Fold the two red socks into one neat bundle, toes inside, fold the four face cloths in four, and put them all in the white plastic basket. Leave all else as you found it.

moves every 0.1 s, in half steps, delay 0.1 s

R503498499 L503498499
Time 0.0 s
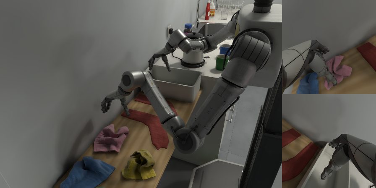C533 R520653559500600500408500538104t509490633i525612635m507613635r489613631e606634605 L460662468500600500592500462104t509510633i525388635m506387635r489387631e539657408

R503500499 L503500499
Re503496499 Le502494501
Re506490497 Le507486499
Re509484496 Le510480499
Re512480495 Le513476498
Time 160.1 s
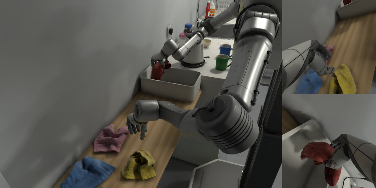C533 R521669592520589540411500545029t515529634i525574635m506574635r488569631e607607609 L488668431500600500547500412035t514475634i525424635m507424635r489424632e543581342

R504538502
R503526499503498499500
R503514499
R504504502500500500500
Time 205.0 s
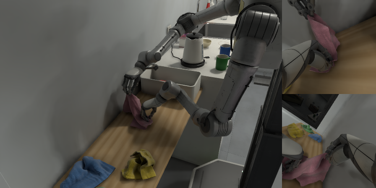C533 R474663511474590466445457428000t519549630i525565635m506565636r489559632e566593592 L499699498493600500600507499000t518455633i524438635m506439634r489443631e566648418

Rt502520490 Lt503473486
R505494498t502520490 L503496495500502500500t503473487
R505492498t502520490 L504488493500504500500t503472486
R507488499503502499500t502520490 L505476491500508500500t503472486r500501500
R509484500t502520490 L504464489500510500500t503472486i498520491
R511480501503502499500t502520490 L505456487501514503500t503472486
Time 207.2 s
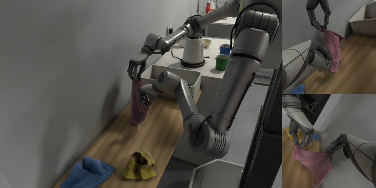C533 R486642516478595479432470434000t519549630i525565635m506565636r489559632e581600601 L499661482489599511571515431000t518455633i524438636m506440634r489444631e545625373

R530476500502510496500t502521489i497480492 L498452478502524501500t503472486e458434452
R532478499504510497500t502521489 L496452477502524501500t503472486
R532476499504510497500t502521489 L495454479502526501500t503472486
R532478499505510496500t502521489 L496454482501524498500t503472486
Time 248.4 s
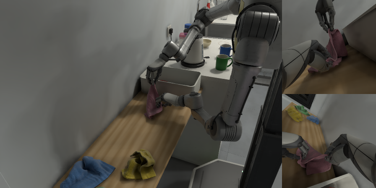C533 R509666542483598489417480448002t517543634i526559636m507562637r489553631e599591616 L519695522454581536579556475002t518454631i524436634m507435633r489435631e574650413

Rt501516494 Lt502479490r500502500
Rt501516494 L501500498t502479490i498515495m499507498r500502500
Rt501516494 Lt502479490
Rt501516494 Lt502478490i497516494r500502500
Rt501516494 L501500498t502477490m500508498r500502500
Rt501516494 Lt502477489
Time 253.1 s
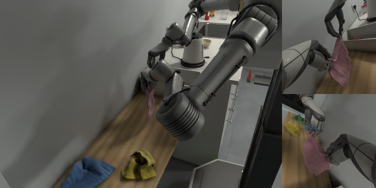C533 R511635524483598491414481453002t517543634i525559636m507562637r489553631e587576616 L502641486493596525541526413000t518454632i524437635m506438635r489443631e520589364

R505482471t502516494 L479468468491516500500t503474487
R505484471502504501500t502516494 L477466467493516501500t503474487
R506484469502504501500t502517494e470496484 L478468465493516501500t503474487
R505484471t502521492i498487495m499490495e469496481 L478470465493516501500t503474487m500510496
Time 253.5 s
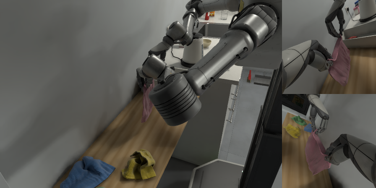C533 R512632518484598492412482455002t517543634i525559636m507562637r489553631e581576612 L497634480495598521530521407000t518454632i524436635m506437635r489443631e517571360

R506486473501504498500t503524490i498485494m499489495e473498483 L479472468495514502500t503474487
R504490480t503527488i497484493m499487494 L483476472495510502500t503474487
R504492484t503530486i496482492m499486493 L488484480495506502500t503474487i498520492
R504494493t504532484i495481491m499485493 L493490487497504501500t503474487
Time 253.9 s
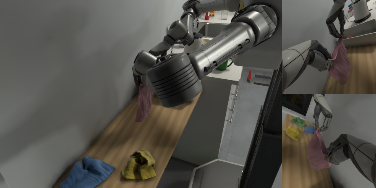C533 R512629512484598492412482457001t517544634i526559636m507563637r489553631e576576609 L493630474496598518523519404001t518453632i524436635m506437636r489443631e516559358

Rt504532484 L497496494497502501500t503474487
Rt504532484i496480491 L500500496t503474487
Rt504532484 Lt503474487m499512495
Rt504532484 Lt503474487r500501500
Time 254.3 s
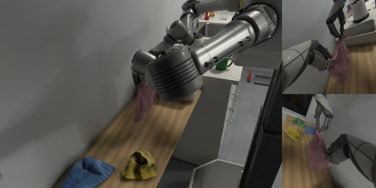C533 R512629511484598492412482457001t518544634i524560636m508564638r489553631e576576609 L493629473496598518522518404000t518453632i526436636m506437636r489443631e516557358

Rt504532484m498484492 Lt503473487i496521492
Rt504532484 Lt503473486
Rt504532484 Lt503473486m500512494
Rt504532484 Lt503473486i496522491
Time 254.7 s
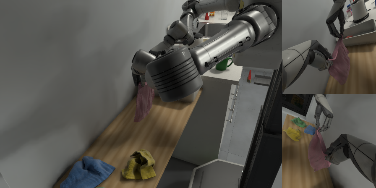C533 R512629511484598492412482457001t518545634i524560636m507564638r489553631e576576609 L493629473496598518522518404000t518453633i525436636m506437636r489444631e516557358

Rt504532484 Lt503473486
Rt504532484 Lt503473486
Rt504532484 Lt503473486
Rt504532484 Lt503473486
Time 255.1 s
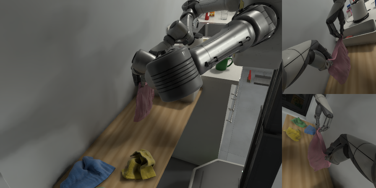C533 R512629511484598492412482457001t518545634i524560636m507564638r489553631e576576609 L493629473496598518522518404000t518453633i524435636m506437636r489444631e516557358

Rt504532484 Lt503473486
Rt504532484 Lt503473486
Rt504532484 Lt503473486
Rt504532484 Lt503473486
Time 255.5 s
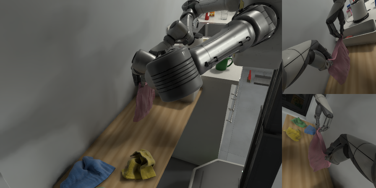C533 R512629511484598492412482457001t518545634i524560636m507564638r489553631e576576609 L493629473496598518522518404000t518453633i524435636m506437636r489444631e516557358

Rt504532484 Lt503473486
Rt504532484 Lt503473486
Rt504532484 Lt503473486
R503500504t504532484 L502500501t503473486
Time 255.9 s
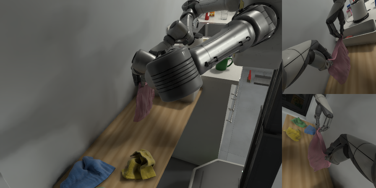C533 R512629511484598492412482457001t518545634i524560636m507564638r489553631e576576609 L493629473496598518522518404000t518453633i524435636m506437636r489444631e516557358

R501500498t504532484 L504500505t503473486
R501500498t504532484 L503502506t503473486
R500498500t504532484 L503500506t503473486
R502498501t504532484 L504500505t503473486
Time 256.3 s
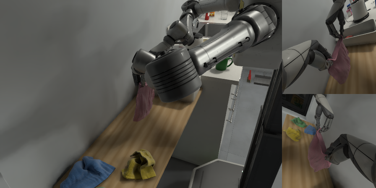C533 R512629511484598492411483457001t518544634i524560636m507563638r489553631e575577608 L493629474496598518522518404000t518453633i523436636m506437636r489444631e516557359

Rt504532484 Lt503473486
Rt503526488i498483493m499486494 Lt503473486
Rt502518493i499487495m499489495 Lt503473486
Rt501514494i499489496m499490495 Lt503473486
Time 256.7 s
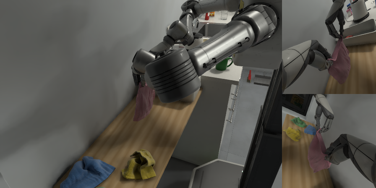C533 R512629511484598493411483457001t518544634i526560636m507563638r489553631e575577608 L493629475496598517522518404000t518453633i523436636m506437636r489444631e515558359

Rt501515494 Lt503473486
R504500502t501515494 Lt503473486
R504500505t501516495m499490496 L504498502t503473486
Rt501516495 Lt503473486
Rt502516495 Lt503473486
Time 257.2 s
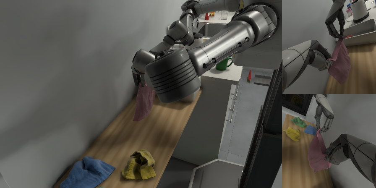C533 R512629511484598493411483457002t517543634i526559636m507563638r489553631e575577608 L493629475496598517522518404000t518453633i523436636m506437636r489444631e515558359

Rt502516494 Lt503473486
Rt502516494r500499500 Lt503473486
Rt502516494 Lt503473486
Rt502516494 Lt503473486
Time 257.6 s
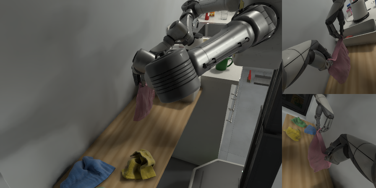C533 R512629511484598493411483457002t517544634i526559636m507563638r489552631e575577608 L493629475496598517522518404000t518453633i523436636m506437636r489444631e515558359

Rt502516494 Lt503473486
R507500499t502516494 L507500499t503473486
R514502496500502500500t502516494 L515502497t503473486
R520504493t502516494 L522506494t503473486
R525508491t502516494 L527510492t503473486
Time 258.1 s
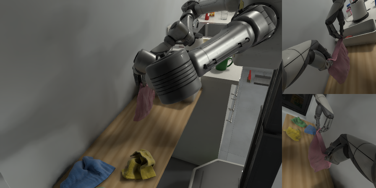C533 R513630510484599493411483458002t517544634i526559636m507563638r489552631e575578608 L495630474496598517522518404000t518453633i523436636m506437636r489444631e516559358

R531512490t502516494 L528512490500502500500t503473486
R531516490t502516494 L531516490t503473486
R528520490t502516494 L530520491t503473486
R527524492t502516494 L527522492t503473486
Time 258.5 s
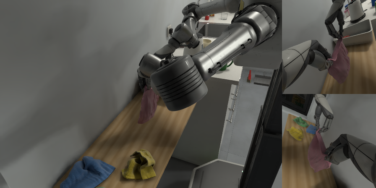C533 R519634508484598493411483458002t517544634i526559636m507563638r489552631e577584607 L501634472496598517521518404000t518453633i523436636m506437636r489444631e519563356

R524526493t502516494e509524496 L524526493t503473486
R523530492t502516494e509526496 L523530492t503473486
R519532494t502516494e510526494 L519532494t503473486
R515532497t502516494e512526495 L514532496498500499500t503473486
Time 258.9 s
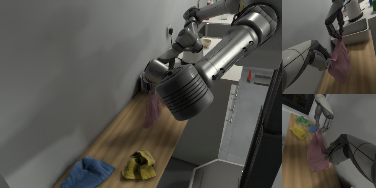C533 R523640506484599493411483458002t517544634i526559636m507563638r489552631e579590606 L505640470496598517521518404000t518453633i523436636m506437636r489444631e522568354

R504526502t502516494e508516498 L504528500t503473486
R494524506t502516494e505512498 L494524506t503473486
R484522509t502516494e503506499 L483520511t503473486
R474520513t502516494e501502498 L475520512t503473486
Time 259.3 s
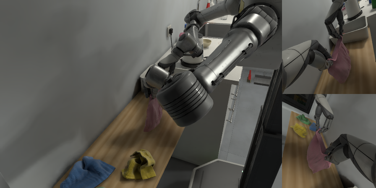C533 R522646507485599493411483458002t517544634i526559636m507563638r489552631e580593605 L504646471497599517521517404000t518453633i523436636m506437636r489444631e521572356

R469518515t502516494e499496502 L470518513t503473486
R469518515t502517494i497489496e498498499 L469518515t503473486
R470518513t502520492i497487495m499488495e496500498 L470518513t503473486
R473520512t502521492e496500498 L473518512t503473486
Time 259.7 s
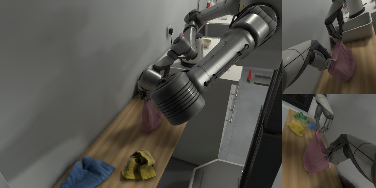C533 R515650509485599493411483458001t517544634i526560636m506563638r489552631e580592605 L497650474497599517521517404000t518453633i523436636m506437636r489444631e517574360

R474520513t502521492 L475520512t503473486
R477518513t502518493i497488496m500489495 L475518512t503473486
R477520513t502517494 L475520512t503473486
R475520512t502518493 L475520512t503473486
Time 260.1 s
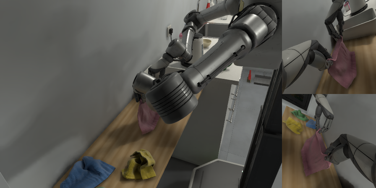C533 R509655512485599493411483458001t517543635i525559636m507562638r489552631e579593604 L491655476497599517521517404000t518453633i523436636m506437636r489444631e515576364

R475520512t502518493 L475520512t503473486
R475518512t502522491i497486494m499488494 L475518512t503473486
R477520513t502517494i498489496m499489495 L476518510t503473486
R477520513t502517494 L476520510t503473486
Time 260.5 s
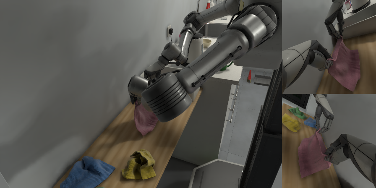C533 R503659514485599493411483458001t517543635i525559636m507562638r489552631e579594603 L485659478497599517521517404000t518453633i523436636m506437636r489444631e512578368

R477520513t502520492i498487495 L476520510t503473486
R475520512t503524490i497485494m499488494e491504491 L475520512t503473486
R475520512t503527488i496484493m499486493e491504491 L475520512t503473486
R477520513t504530486i496482492e491504491 L475520512t503473486
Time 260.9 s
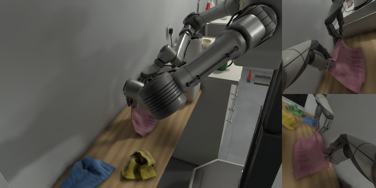C533 R498664517485599493411483458001t517543635i525559636m506562638r489552631e577596601 L480664481497599517521517404000t518453633i523436636m506437636r489444631e509580373

R477520513t504533484i496480491m500484492e492506489 L478520511t503473486
R478520511t504534483i496479490e492508489 L478520511t503473486
R478522511t504534483e492510486 L478518511t503473486
R477522513t504534483e492508486 L476520510t503473486
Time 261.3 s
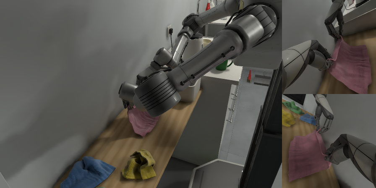C533 R492669519485599493411483458000t517544634i522559636m508561638r489552631e576597599 L474669483497599517521517404000t518453633i523436636m506437636r489444631e507581378

R478518511t504534483e492508486 L476518510t503473486
R481518510t504534483e491508488 L481518510t503473486
R486514508t504534483e492506489 L484512507t503473486
R490508506t504534483e493504492 L490508506t503473486
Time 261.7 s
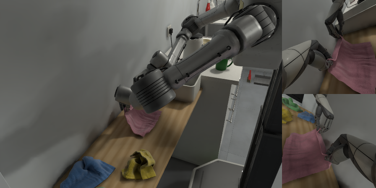C533 R488673521485599493411483458000t517544634i521559636m508561637r489552631e575598597 L470673485497599517521517404000t518453633i523436636m506437636r489444631e504582383

R495504504t504532484i500479491m498486493e497502494 L496504503t503473486
Rt503525489i501484493m498488494e497502496 Lt503473486
Rt502516494i502488496m498491496 Lt503473486
Rt502516494 Lt503473486
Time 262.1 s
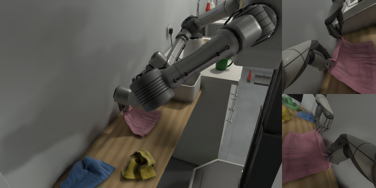C533 R487674521484599493411483458000t517544634i524559636m507562638r489552631e574599596 L469674485497599517521517404000t518453633i523436636m506437636r489444631e504582384

Rt502517494i499489496 Lt503473486
Rt502517494m500490495 Lt503473486
Rt502517494 Lt503473486
Rt502518494 Lt503473486
Rt502517494 Lt503473486
Rt502518494 Lt503473486
R504500500t502517494 L504500500t503473486
R507504499t502517494 L505504498t503473486
R511510497t502517493 L509510496t503473486
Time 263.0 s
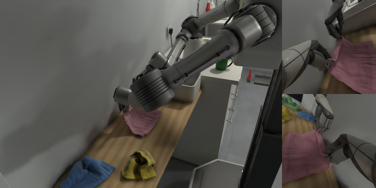C533 R487674521484599493411483458001t517543635i525559636m507562638r489552631e575599596 L469674485497599517521517404000t518453633i523436636m506437636r489444631e504583383

R515514494t502517493 L515514494501498503500t503473486
R518514492t502517494 L518516492t503473486
R521514491t502518494i498489496 L522514489t503473486
R525516491t502518494 L524514490t503473486
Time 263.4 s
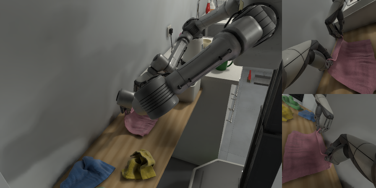C533 R489677520484599493411483458001t517543635i525559636m507562638r489552631e576602595 L471677484496598517522518404000t518453633i523436636m506437636r489444631e507587381

R526514489t502518494 L526514489t503473486
R528514490t502517493 L528514490t503473486
R526514489t502517493e511516497 L527514488t503473486
R526514489t502517493e511514497 L526514489t503473486
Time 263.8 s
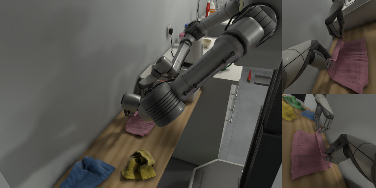C533 R495681517484598493411483458001t517543635i525559636m507562638r489552631e580607595 L477681481496598517522518404000t518453633i523436636m506437636r489444631e512593377

R526514489t502518494e514516496 L526514489t503473486
R526516489t502518494e515518494 L526516489t503473486
R526518489t502518494e515518494 L526516489t503473486
R525516491t502518493e515518494 L526516489t503473486
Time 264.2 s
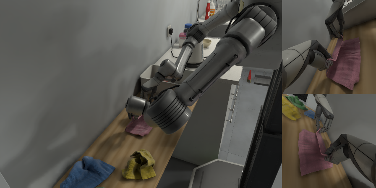C533 R500684514484599493411483458001t517543635i525559636m507562638r489552631e584611594 L482684479496598517522518404000t518453633i523436636m506437636r489444631e516597374

R525516491t502518493e515518494 L525516488t503473486
R525518491t502518493e515518494 L525518488t503473486
R524518490t502518493e514518492 L524518490t503473486
R524518490t502518493e514518492 L524518490t503473486
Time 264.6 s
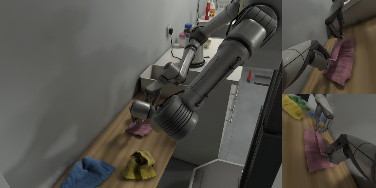C533 R505688512484599493411483458001t517543635i525559636m507562638r489552631e587615592 L487688476496598517522518404000t518453633i523436636m506437636r489444631e520601372

R524518490t502518494e514518492 L522518489t503473486
R524520490t502518494e514518492 L522518489t503473486
R522520489t502518494e515518490 L521518491t503473486
R521518491t502518493e515516490 L521518491t503473486
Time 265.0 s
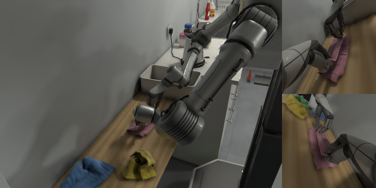C533 R509693510484599493411483458001t517543635i525559636m507562638r489552631e590619590 L491693474496598517522518404000t518453633i523436636m506437636r489444631e524604370

R520518493t502518493e514514492 L521518491t503473486
R516514495t502518493e511512492 L517516494t503473486
R514512496t502518493e507510495 L512512495t503473486
R508506498t502518493e504506497 L508504498t503473486
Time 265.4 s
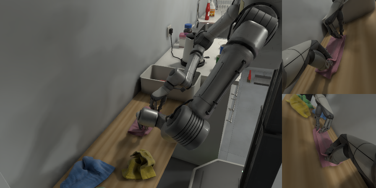C533 R512696508484599493411483458001t517543635i525559636m507562638r489552631e593622589 L494696472496598517522518404000t518453633i523436636m506437636r489444631e527607369

Rt502518493e501502498 Lt503473486
Rt502518493 L503498499t503473486
Rt502518493 Lt503473486
Rt502518493 Lt503473486
Rt502518493 Lt503473486
R504500500t502518493 L504500500t503473486
R507502499t502518494 L506500497t503473486
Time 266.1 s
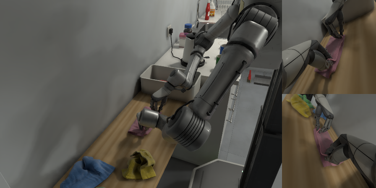C533 R512696508484599493411483458001t517543635i525559636m507562638r489552631e594623588 L494696472496598517522518404000t518453633i523436636m506437636r489444631e528607369

R508502498t502518494 L508502493t503473486
R508502498t502518494 L511502492t503473486
R508502498t501515494i498490496m499491495r500501500 Lt502476488i499520492m500510495r500499500
Rt500504497i499499498m499498497r500509501 L504500497t500492495i500510496m500503497r499493500
